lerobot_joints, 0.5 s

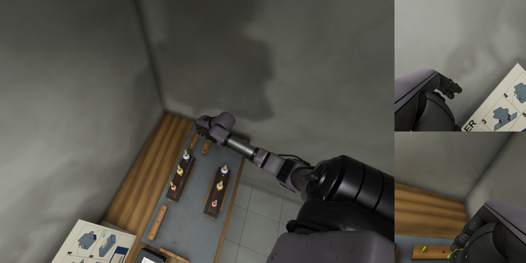R joints -6 26 90 22 -46 17, 455 -441 157, 4 10 -99, 97 -22 1, 0, tips 14 37 125, 21 51 126, 5 43 69, -11 41 61, -27 38 56. L joints 3 26 131 21 -94 17, 450 340 395, 0 0 -100, -100 0 0, 96, tips 15 12 123, 26 -105 124, 5 -106 125, -16 -106 122, -40 -102 103. Torso joints 751. Base. Head -54 60. Camera 199 -54 987, 29 -40 -87, -81 -58 0
{"right_j1.pos": -5.9, "right_j2.pos": 26.4, "right_j3.pos": 89.7, "right_j4.pos": 22.5, "right_j5.pos": -45.8, "right_j6.pos": 16.6, "right_grip.pos": 0, "right_thumb_x.pos": 14.3, "right_thumb_y.pos": 37.1, "right_thumb_z.pos": 125.1, "right_index_x.pos": 20.7, "right_index_y.pos": 50.5, "right_index_z.pos": 125.5, "right_middle_x.pos": 5.0, "right_middle_y.pos": 43.3, "right_middle_z.pos": 69.0, "right_ring_x.pos": -11.5, "right_ring_y.pos": 41.0, "right_ring_z.pos": 61.0, "right_little_x.pos": -27.3, "right_little_y.pos": 38.4, "right_little_z.pos": 55.5, "left_j1.pos": 3.0, "left_j2.pos": 26.1, "left_j3.pos": 130.9, "left_j4.pos": 21.5, "left_j5.pos": -93.7, "left_j6.pos": 16.8, "left_grip.pos": 100, "left_thumb_x.pos": 15.0, "left_thumb_y.pos": 12.0, "left_thumb_z.pos": 123.1, "left_index_x.pos": 25.9, "left_index_y.pos": -105.4, "left_index_z.pos": 124.4, "left_middle_x.pos": 5.0, "left_middle_y.pos": -106.2, "left_middle_z.pos": 125.3, "left_ring_x.pos": -16.1, "left_ring_y.pos": -106.3, "left_ring_z.pos": 121.7, "left_little_x.pos": -39.7, "left_little_y.pos": -102.0, "left_little_z.pos": 103.2, "t1.pos": 750.7, "forward.pos": 0.0, "left.pos": 0.0, "turn_left.pos": 0.0, "pan.pos": -54.3, "tilt.pos": 60.3}

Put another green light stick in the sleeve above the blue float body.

{"right_j1.pos": -27.9, "right_j2.pos": 32.3, "right_j3.pos": 115.1, "right_j4.pos": 12.6, "right_j5.pos": -50.8, "right_j6.pos": 36.5, "right_grip.pos": 0, "right_thumb_x.pos": 17.2, "right_thumb_y.pos": 45.5, "right_thumb_z.pos": 122.9, "right_index_x.pos": 19.9, "right_index_y.pos": 47.8, "right_index_z.pos": 124.3, "right_middle_x.pos": 5.0, "right_middle_y.pos": 43.3, "right_middle_z.pos": 68.9, "right_ring_x.pos": -11.4, "right_ring_y.pos": 41.1, "right_ring_z.pos": 60.9, "right_little_x.pos": -27.3, "right_little_y.pos": 38.4, "right_little_z.pos": 55.4, "left_j1.pos": 3.0, "left_j2.pos": 25.9, "left_j3.pos": 130.8, "left_j4.pos": 21.3, "left_j5.pos": -93.7, "left_j6.pos": 16.6, "left_grip.pos": 100, "left_thumb_x.pos": 15.0, "left_thumb_y.pos": 11.9, "left_thumb_z.pos": 123.1, "left_index_x.pos": 25.9, "left_index_y.pos": -105.4, "left_index_z.pos": 124.4, "left_middle_x.pos": 5.0, "left_middle_y.pos": -106.2, "left_middle_z.pos": 125.3, "left_ring_x.pos": -16.1, "left_ring_y.pos": -106.3, "left_ring_z.pos": 121.7, "left_little_x.pos": -39.7, "left_little_y.pos": -102.0, "left_little_z.pos": 103.2, "t1.pos": 750.7, "forward.pos": 0.0, "left.pos": 0.2, "turn_left.pos": 0.0, "pan.pos": -54.3, "tilt.pos": 60.3}
